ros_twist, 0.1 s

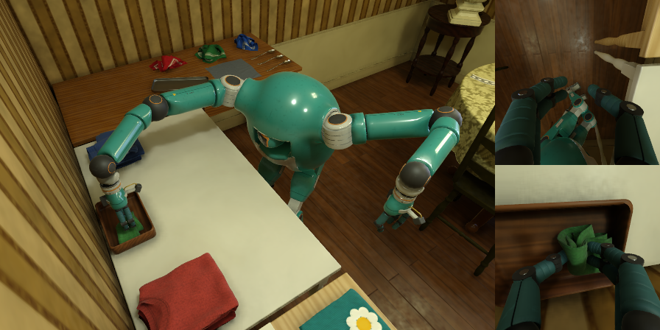R 706 -240 46, 7 15 -99, 42 89 17, 24, tips 0 -19 143, 12 22 145, -12 21 145. L 285 500 102, 0 -1 -100, 85 -52 0, 30, tips 0 24 146, 12 -23 146, -12 -23 147. Base. Camera 1013 462 958, -59 -40 -71, -55 83 -1

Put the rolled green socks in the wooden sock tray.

right_twist: {linear: {x: -0.003, y: 0.003, z: 0.009}, angular: {x: -0.37, y: 0.12, z: 0.00}}
right_gripper: {position: 0.021}
right_thumb: {thumb_x: 0.000, thumb_y: -0.008, thumb_z: 0.011}
right_index: {index_x: 0.000, index_y: 0.000, index_z: 0.000}
right_middle: {middle_x: 0.000, middle_y: 0.000, middle_z: 0.000}
left_twist: {linear: {x: 0.000, y: 0.000, z: 0.000}, angular: {x: 0.00, y: 0.00, z: 0.00}}
left_gripper: {position: 0.030}
left_thumb: {thumb_x: 0.000, thumb_y: 0.000, thumb_z: 0.000}
left_index: {index_x: 0.000, index_y: 0.000, index_z: 0.000}
left_middle: {middle_x: 0.000, middle_y: 0.000, middle_z: 0.000}
cmd_vel: {linear: {x: 0.000, y: 0.000}, angular: {z: 0.00}}
